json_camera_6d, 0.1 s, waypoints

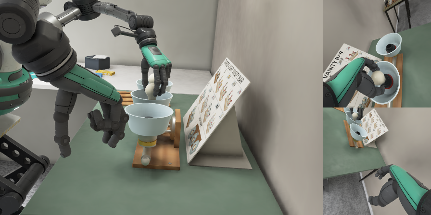R -114 55 548, -5 96 29, 75 -15 64, 62, tips 14 8 124, 23 85 125, 6 85 126, -10 40 66, -22 39 60. L -31 -56 1099, -7 95 30, -59 -28 76, 47, tips 15 -16 124, 23 -78 125, 7 -78 125, -10 -41 66, -21 -39 60. Base. Camera 457, 6 -95 -30
{"right": {"position": [-0.114, 0.055, 0.548], "rotation": [-0.658, -0.253, 0.710, 0.752, -0.153, 0.642], "gripper": 0.062, "thumb": [0.014, 0.008, 0.124], "index": [0.023, 0.085, 0.125], "middle": [0.006, 0.085, 0.126], "ring": [-0.010, 0.040, 0.066], "little": [-0.022, 0.039, 0.060]}, "left": {"position": [-0.031, -0.056, 1.099], "rotation": [-0.807, 0.120, -0.579, -0.587, -0.283, 0.759], "gripper": 0.047, "thumb": [0.015, -0.016, 0.124], "index": [0.023, -0.078, 0.125], "middle": [0.007, -0.078, 0.125], "ring": [-0.010, -0.041, 0.066], "little": [-0.021, -0.039, 0.060]}, "base": [0.000, 0.000, 0.000]}

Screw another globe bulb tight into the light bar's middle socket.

{"right": {"position": [-0.113, 0.055, 0.548], "rotation": [-0.659, -0.250, 0.709, 0.750, -0.156, 0.643], "gripper": 0.062, "thumb": [0.015, 0.008, 0.124], "index": [0.023, 0.085, 0.125], "middle": [0.006, 0.085, 0.126], "ring": [-0.010, 0.041, 0.065], "little": [-0.021, 0.039, 0.060]}, "left": {"position": [-0.031, -0.056, 1.099], "rotation": [-0.655, 0.183, -0.733, -0.752, -0.250, 0.610], "gripper": 0.048, "thumb": [0.015, -0.015, 0.124], "index": [0.023, -0.078, 0.125], "middle": [0.007, -0.078, 0.125], "ring": [-0.010, -0.041, 0.065], "little": [-0.021, -0.039, 0.060]}, "base": [0.000, 0.000, -0.001]}
